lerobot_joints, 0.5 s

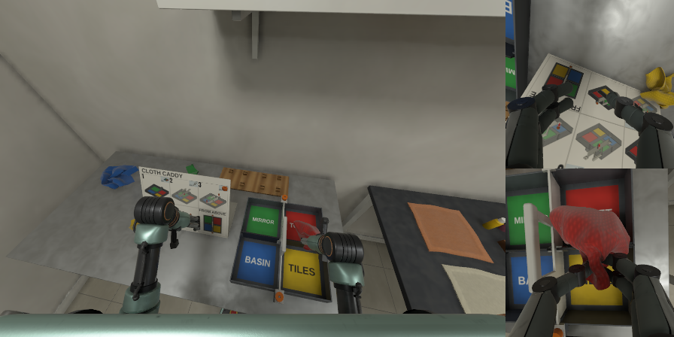R joints -28 -7 135 -4 -86 95, 340 -218 956, 35 2 -94, -16 -98 -8, 3, tips 0 -1 142, 12 18 146, -12 19 146. L joints -9 5 130 4 -109 -77, 383 249 997, 21 0 -98, -17 98 -3, 44, tips 0 31 145, 12 -30 147, -12 -30 146. Torso joints 861. Base. Head 0 49. Camera 129 1 1620, 66 0 -75, 0 -100 0
{"right_j1.pos": -27.8, "right_j2.pos": -7.3, "right_j3.pos": 134.6, "right_j4.pos": -3.9, "right_j5.pos": -86.2, "right_j6.pos": 95.2, "right_grip.pos": 2, "right_thumb_x.pos": 0.0, "right_thumb_y.pos": -1.3, "right_thumb_z.pos": 141.9, "right_index_x.pos": 11.5, "right_index_y.pos": 18.0, "right_index_z.pos": 145.9, "right_middle_x.pos": -11.5, "right_middle_y.pos": 18.7, "right_middle_z.pos": 145.6, "left_j1.pos": -9.4, "left_j2.pos": 4.5, "left_j3.pos": 130.3, "left_j4.pos": 4.3, "left_j5.pos": -108.7, "left_j6.pos": -76.9, "left_grip.pos": 35, "left_thumb_x.pos": 0.0, "left_thumb_y.pos": 31.2, "left_thumb_z.pos": 145.4, "left_index_x.pos": 11.5, "left_index_y.pos": -30.0, "left_index_z.pos": 146.5, "left_middle_x.pos": -11.5, "left_middle_y.pos": -29.8, "left_middle_z.pos": 146.5, "t1.pos": 861.2, "forward.pos": 0.0, "left.pos": 0.0, "turn_left.pos": 0.0, "pan.pos": 0.0, "tilt.pos": 48.6}

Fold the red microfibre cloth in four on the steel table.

{"right_j1.pos": -24.0, "right_j2.pos": -6.7, "right_j3.pos": 123.9, "right_j4.pos": -6.1, "right_j5.pos": -80.3, "right_j6.pos": 96.2, "right_grip.pos": 0, "right_thumb_x.pos": 0.0, "right_thumb_y.pos": 11.3, "right_thumb_z.pos": 134.6, "right_index_x.pos": 11.5, "right_index_y.pos": 4.7, "right_index_z.pos": 141.3, "right_middle_x.pos": -11.5, "right_middle_y.pos": 4.9, "right_middle_z.pos": 140.5, "left_j1.pos": -9.4, "left_j2.pos": 4.6, "left_j3.pos": 130.3, "left_j4.pos": 4.4, "left_j5.pos": -108.7, "left_j6.pos": -76.9, "left_grip.pos": 35, "left_thumb_x.pos": 0.0, "left_thumb_y.pos": 31.5, "left_thumb_z.pos": 145.3, "left_index_x.pos": 11.5, "left_index_y.pos": -30.1, "left_index_z.pos": 146.5, "left_middle_x.pos": -11.5, "left_middle_y.pos": -30.0, "left_middle_z.pos": 146.4, "t1.pos": 861.2, "forward.pos": 0.1, "left.pos": 0.0, "turn_left.pos": 0.0, "pan.pos": 0.0, "tilt.pos": 48.6}
